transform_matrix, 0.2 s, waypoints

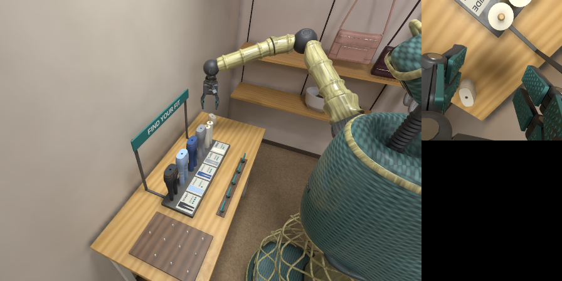R 746 -471 259, 0 1 -100, 95 32 0, 68. Camera 413 579 963, 21 -71 -67, -95 -32 4
matrix: -0.317 0.948 0.002 0.746 0.948 0.317 0.005 -0.471 0.004 0.004 -1.000 0.259; gripper: 0.068

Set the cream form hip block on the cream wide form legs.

matrix: -0.422 0.906 0.003 0.750 0.906 0.422 -0.002 -0.516 -0.003 0.001 -1.000 0.224
